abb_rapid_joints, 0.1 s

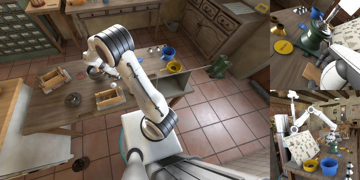R joints -30 39 96 -55 86 120, 560 151 6, 0 0 -100, -14 -99 0, 29, tips 23 32 160, 23 101 160, 9 62 103, -14 57 92, -30 56 83. Torso joints 451. Base. Camera 4 140 739, 46 -13 -88, -27 -96 0
MoveAbsJ [-29.9,39.4,95.7,-55.0,86.0,119.7], vmax, fine, tool0;
g_MoveTo 28.5;
Set_thumb [22.7,31.8,159.7];
Set_index [22.6,101.5,160.4];
Set_middle [8.9,61.9,103.4];
Set_ring [-13.8,56.9,91.9];
Set_little [-30.0,55.8,82.8];
Set_torso [451.0];
Set_base [0.0,0.0,0.0];

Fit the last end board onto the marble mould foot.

MoveAbsJ [-30.0,39.4,95.7,-55.0,86.1,119.6], vmax, fine, tool0;
g_MoveTo 25.1;
Set_thumb [22.2,33.1,158.6];
Set_index [23.6,98.0,158.1];
Set_middle [8.9,61.9,100.1];
Set_ring [-13.8,57.9,88.9];
Set_little [-29.5,56.5,80.5];
Set_base [-0.1,-0.1,0.0];
